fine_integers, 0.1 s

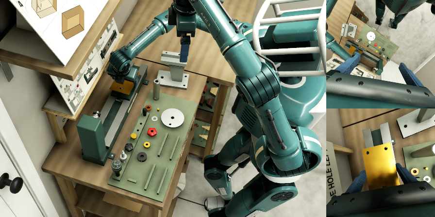R 537 -294 115, -4 -37 -93, -95 31 -8, 84. L 349 -48 563, 0 0 -100, 0 100 0, 110. Base. Camera 456 743 1324, -5 -59 -80, -100 3 4
53733,-29362,11519,16575,-23350,4079,8361,34921,-4831,56307,-5,31413,-7,11000,0,0,0

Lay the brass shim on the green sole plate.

53755,-29372,11512,16594,-23399,4069,7365,34938,-4843,56298,-3,31414,-4,11000,2,-3,-1
